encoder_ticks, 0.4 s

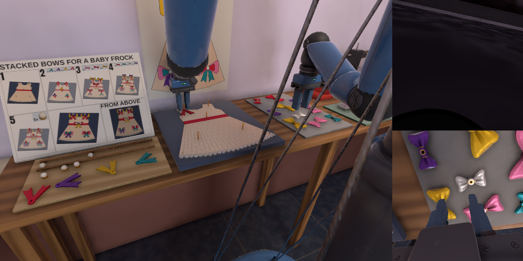R joints 23 -7 118 0 -110 -23, 360 -333 61, 0 0 -100, 0 -100 0, 37. L joints -16 34 56 0 -90 15, 605 62 27, -1 -1 -100, -2 -100 1, 23. Torso joints 747. Base. Camera -182 334 389, 80 -33 -50, -39 -92 -1
2308,1968,3386,2049,792,1789,37,1865,2431,2682,2053,1027,2215,23,747,0,0,2048

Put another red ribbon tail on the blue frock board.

2308,1968,3386,2049,792,1788,37,1866,2425,2722,2053,992,2215,23,747,0,0,2048
